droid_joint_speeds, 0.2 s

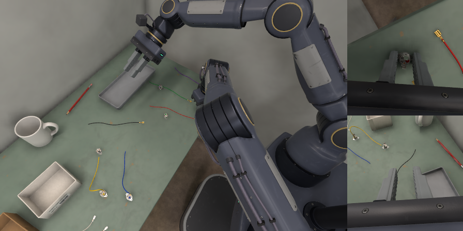R joints -3 56 -6 54 41 61 87, 687 -59 1059, 23 76 -61, 96 -29 0, 24. L joints -32 81 25 61 -47 63 40, 447 -206 864, 1 0 -100, 50 87 0, 23. Torso joints 571. Camera 359 269 1548, 21 -47 -86, -84 -53 8

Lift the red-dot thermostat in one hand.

[0.00, 0.00, 0.00, 0.00, 0.00, 0.00, 0.00, 0.78, 0.00, 0.00, 0.00, 0.00, 0.00, 0.00, 0.00, 1.00, 0.000]
